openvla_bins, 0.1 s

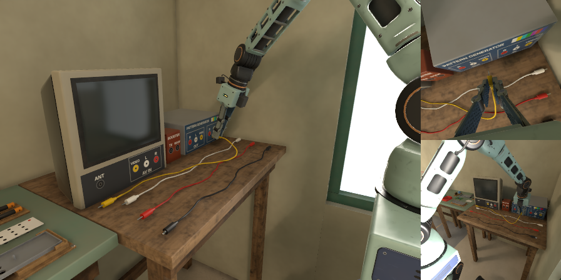R 29 -27 937, -31 82 47, 58 -23 78, 12. Camera 318, 0 -96 -29

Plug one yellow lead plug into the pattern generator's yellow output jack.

124 129 131 128 125 127 0
